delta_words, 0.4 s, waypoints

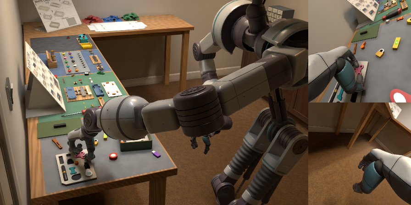R 305 1161 1683, 0 100 1, -71 -1 70, 60, tips 21 18 153, 30 98 155, 6 98 154. L -274 817 1109, -1 100 -1, 85 0 -53, 16, tips 24 -33 133, 26 -83 135, 8 -54 84. Base. Camera 1676, 1 45 89, 100 -2 0

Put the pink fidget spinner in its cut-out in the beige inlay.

R right 0 open 1t501500500i500500500m500500500 L near 2 tipaway 0 close 2t500499499i500503500m500499499 B500500500
